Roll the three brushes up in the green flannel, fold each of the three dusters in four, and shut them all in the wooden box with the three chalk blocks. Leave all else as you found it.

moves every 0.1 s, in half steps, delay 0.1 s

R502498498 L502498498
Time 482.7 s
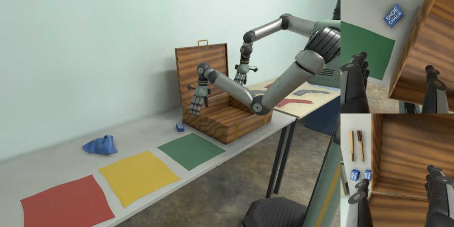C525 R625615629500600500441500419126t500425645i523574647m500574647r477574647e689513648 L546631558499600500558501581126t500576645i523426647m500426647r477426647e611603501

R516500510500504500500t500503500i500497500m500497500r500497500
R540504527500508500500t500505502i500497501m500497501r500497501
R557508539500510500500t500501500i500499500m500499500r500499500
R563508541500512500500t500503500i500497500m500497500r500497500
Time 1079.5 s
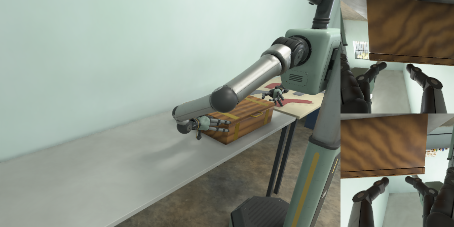C525 R674639626424514437564501423037t500472645i523602629m500526646r477602629e761576622 L563637534576514563436499577044t500530645i523397629m500468648r477398630e551575446

R524478506t500497500m500503500 L490480478t500504500m500499500
R524480508t500495500m500505500 L490478478t500506500m500495500
R524480508t500498500m500502500 L490478480t500503500m500498500
R522478506t500495500m500505500 L490478480t500505500m500495500
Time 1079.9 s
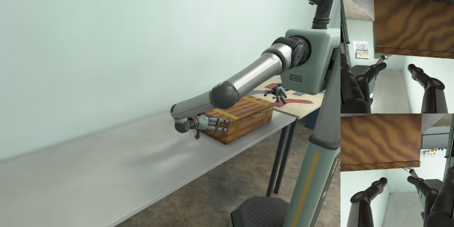C525 R680634628424514437564501423047t500467645i523602629m500532646r477602629e764570622 L560633528576514563436499577051t500535645i523397629m500466647r477398630e550570443

R520478502t500497500m500503500 L492478480t500503500m500498500
R518476500t500494500m500506500 L496478482t500505500m500495500
R516476498t500497500m500502500 L498476484t500503500m500498500
R516476498t500495500m500505500 L500474486t500505500m500495500
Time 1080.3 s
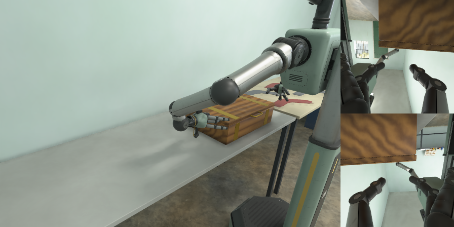C525 R684629629424514437564501423056t500463645i523602629m500536646r477602629e767566622 L558628525576514563436499577058t500539645i523397629m500463647r477398630e550565441

R514476496t500497500m500502500 L502476486t500503500m500498500
R512474496t500494500m500505500 L502476486t500505500m500495500
R512474496t500497500m500502500 L502476486t500502500m500498500
R514476496t500495500m500505500 L502474486t500505500m500495500
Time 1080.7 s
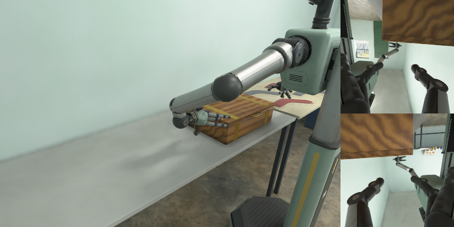C525 R686625629424514437564501423062t500459645i523602629m500539646r477602629e770562620 L557624522576514563436499577064t500542645i523397629m500460647r477398630e550562438

R514476496t500498500m500502500 L502476486t500503500m500498500
R512476496t500495500m500505500 L502476486t500506500m500495500
R512474496t500498500m500502500 L502474486t500502500m500498500
R514474496t500495500m500505500 L502474486t500505500m500495500
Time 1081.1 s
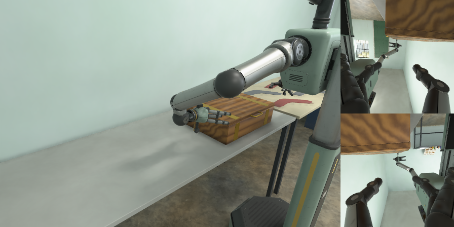C525 R688620628424514437564501423069t500456645i523602629m500543646r477602629e773557619 L557619520576514563436499577072t500546645i523397629m500456647r477398630e551557435

R512476496t500498500m500502500 L502474486t500502500m500498500
R512476496t500495500m500505500 L502476486t500505500m500495500
R514474494t500498500m500502500 L502476488t500503500m500498500
R514474494t500495500m500505500 L502474486t500505500m500495500
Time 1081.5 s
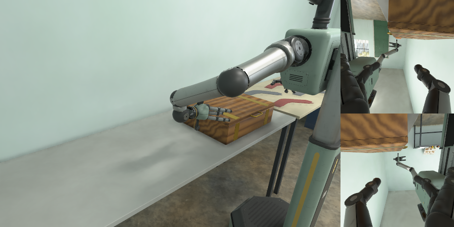C525 R691614628424514437564501423078t500451645i523602629m500547646r477602629e776555616 L557613517576514563436499577081t500550645i523397629m500451647r477398630e554556431

R514476496t500498500m500502500 L502474486t500502500m500498500
R514476496t500495500m500505500 L502474486t500505500m500495500e506490490
R510480496t500492500m500507500e506494494 L502480490t500507500m500493500
Rt500489500m500510500 L502490494t500511500m500490500
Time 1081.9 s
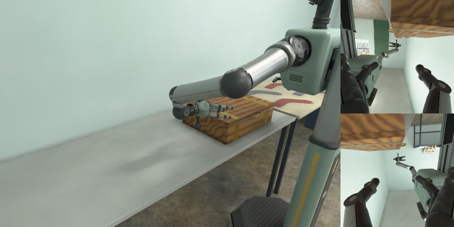C525 R694610628424514437564501423084t500449645i523602629m500550647r477602629e777556614 L557609515576514563436499577087t500553645i523397629m500448647r477398630e555555429

R502496498t500488500m500511500 Lt500512500m500489500
Rt500490500m500511500 Lt500510500m500488499
Rt500488500m500512500 Lt500513500m500488500
Rt500487500m500511500 Lm500490499
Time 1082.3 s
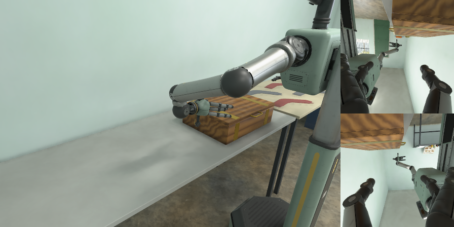C525 R694609627424514437564501423108t500437645i523602629m500563647r477602629e778555614 L557608514576514563436499577111t500565645i523397629m500436647r477398630e555555429

Lm500494500
Lt500504500
hold
hold
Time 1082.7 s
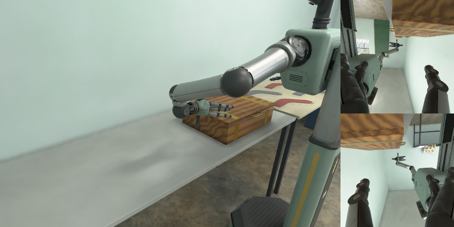C525 R694609627424514437564501423126t500424645i523602629m500574647r477602629e778555614 L557608514576514563436499577126t500575645i523397629m500425646r477398630e555555429

hold
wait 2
R500500500 L500500498
hold
hold
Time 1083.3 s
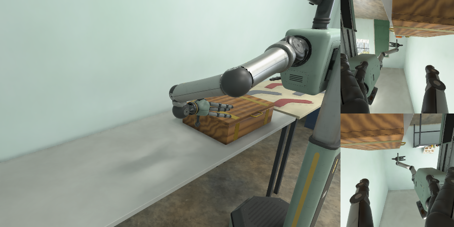C525 R694609627424514437564501423126t500424645i523602629m500574647r477602629e778555614 L557608514576514563436499577126t500576645i523397629m500426647r477398630e555554429

R500498498
hold
hold
hold
hold
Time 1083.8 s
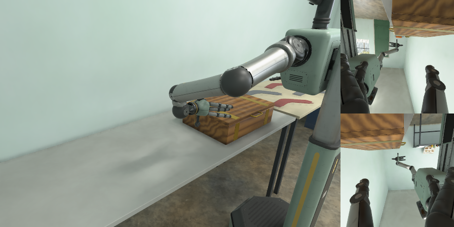C525 R694609628424514437564501423126t500424645i523602629m500574647r477602629e778555614 L557608514576514563436499577126t500576645i523397629m500426647r477398630e555554429

hold
hold
L500498498
hold
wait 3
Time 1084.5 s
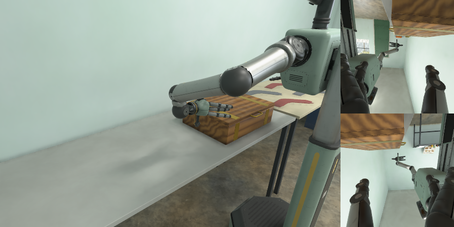C525 R694609628424514437564501423126t500424645i523602629m500574647r477602629e778555614 L557608514576514563436499577126t500576645i523397629m500426647r477398630e555554430

hold
hold
hold
hold
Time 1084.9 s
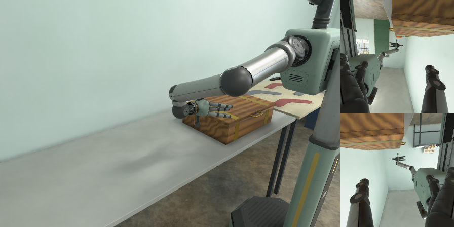C525 R694609627424514437564501423126t500424645i523602629m500574647r477602629e778555614 L557608514576514563436499577126t500576645i523397629m500426647r477398630e555554430

done
